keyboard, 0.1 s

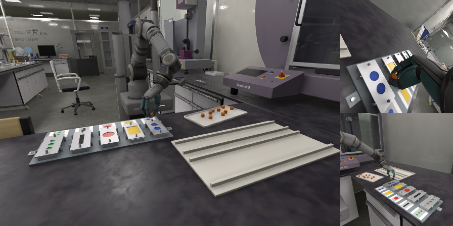R -74 237 635, -6 100 -5, -74 -7 -67, 10, tips 13 28 104, 18 52 105, 3 50 104. Base. Camera 1112, 0 35 94, 100 1 0

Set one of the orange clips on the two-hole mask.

> d9 f1 s14 x10
